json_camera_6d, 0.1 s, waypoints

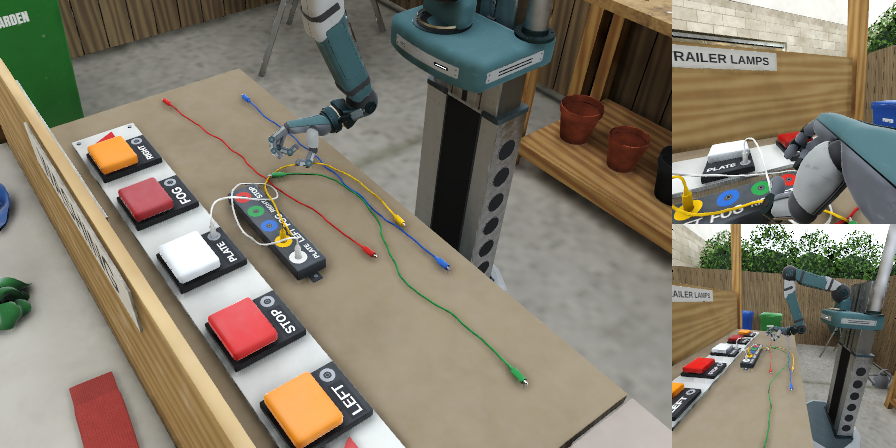R -109 -136 1481, -33 94 -14, -93 -34 -13, 17, tips 17 25 106, 17 69 108, 7 43 74. Base. Camera 1005, 0 -74 -67
{"arm": {"position": [-0.109, -0.136, 1.481], "rotation": [0.169, -0.088, -0.982, -0.930, -0.343, -0.129], "gripper": 0.017, "thumb": [0.017, 0.025, 0.106], "index": [0.017, 0.069, 0.108], "middle": [0.007, 0.043, 0.074]}, "base": [0.000, 0.000, 0.000]}

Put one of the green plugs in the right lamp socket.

{"arm": {"position": [-0.115, -0.149, 1.488], "rotation": [0.248, 0.115, -0.962, -0.901, -0.338, -0.273], "gripper": 0.018, "thumb": [0.017, 0.024, 0.106], "index": [0.017, 0.071, 0.107], "middle": [0.007, 0.043, 0.074]}, "base": [0.000, 0.000, 0.001]}
